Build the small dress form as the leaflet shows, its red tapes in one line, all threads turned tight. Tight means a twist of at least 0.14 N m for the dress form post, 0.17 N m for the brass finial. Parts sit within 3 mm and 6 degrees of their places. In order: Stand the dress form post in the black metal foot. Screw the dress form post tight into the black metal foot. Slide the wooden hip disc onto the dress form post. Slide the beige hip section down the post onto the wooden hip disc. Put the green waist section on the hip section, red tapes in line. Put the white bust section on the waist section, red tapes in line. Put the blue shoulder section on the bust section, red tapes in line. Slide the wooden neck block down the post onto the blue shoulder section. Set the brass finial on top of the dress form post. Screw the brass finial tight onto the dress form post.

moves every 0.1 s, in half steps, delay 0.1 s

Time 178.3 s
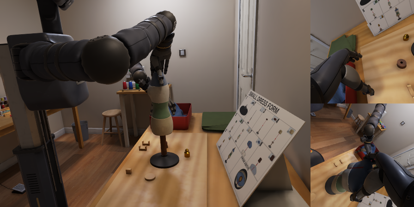C514 R501529451500600503481497598096t515486621i521611621m504614621r488607622l471605602e476503358 L503582515500599489400500503096t515510623i521396625m504396625r487395622l472397603e452499589

Rt500502501i500498501m501497501 L499514472t500488501i500508501m500508500r500508500l500506503
Rt501500500i501500500m500500501 L497530440500502500500t500484501i500512501m500512500r500511500l500509504
R500502500t500499499i500502499m500502499r500502499l500502499 L498544419i500512500m500512500r500511500l500508504
Rt500498498i500503498m500503498r500503498l500503498 L500548410501502498500t500489500i500510499m500512500r500511500l501506503e572546427
Rt499496498i499504497m500504497r500505497l500504497 L496548412501500498500t500494500i500510500m500512500r500512500l501511502e566546422
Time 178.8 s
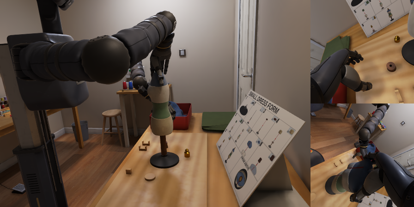C514 R501529451500600503481497598096t515484620i521612620m503615621r488608621l471606601e476503358 L503589501499599489400500504071t515495624i521409626m504408625r487407622l472406607e462505581

R500492500t502492496i500506496m500505496r500509495l500509493 L495544419500498500500t500494500i500505500m500505500r500504500l500509502e552546427
R500464500t502492496r500509494l500509493 L496536435t499500500i500501500r500505500l500506500e538540436
R500430500500498500500t500494497r500508495 L498526449t500494500i500502500m500501500e526530452
R499404502500494500500i500502499l500504496 L499514472498500499500t500498500i500503500m500503500e513516472
R502398497500490500500t499499499m501500500 Lt500494500i500504500m500502500e503504492
